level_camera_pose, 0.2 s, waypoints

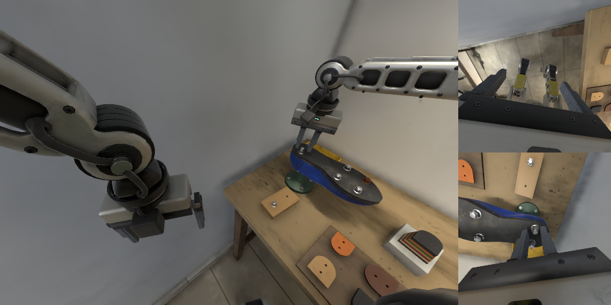R 233 316 381, 0 100 0, -87 0 49, 24. L -115 309 128, 0 100 0, 98 0 21, 110. Base. Camera 491, 0 67 74, 100 0 0
R558579345500600500413500549024 L471577282500600500598500521110 B500500500

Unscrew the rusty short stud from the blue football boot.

R566573339500600500437500577035
